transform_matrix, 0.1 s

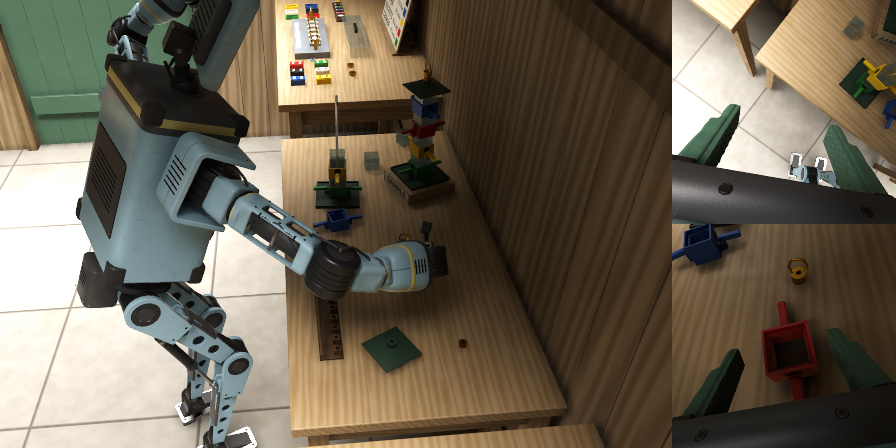R 516 -375 836, 24 74 -63, 95 -32 -1, 80. L 356 396 1223, 44 -1 -90, -1 -100 1, 80. Base. Camera -293 -1408 1968, 39 69 -61, 86 -50 -1
right matrix: 0.206 0.949 0.240 0.516 0.597 -0.316 0.737 -0.375 0.775 -0.009 -0.632 0.836; gripper: 0.080
left matrix: 0.898 -0.006 0.441 0.356 -0.003 -1.000 -0.008 0.396 0.441 0.005 -0.898 1.223; gripper: 0.080
base: 0.000 0.000 0.000

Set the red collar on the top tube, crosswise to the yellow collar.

right matrix: 0.202 0.951 0.235 0.520 0.599 -0.310 0.738 -0.366 0.775 -0.008 -0.632 0.813
left matrix: 0.898 -0.006 0.441 0.356 -0.003 -1.000 -0.008 0.396 0.441 0.006 -0.898 1.223
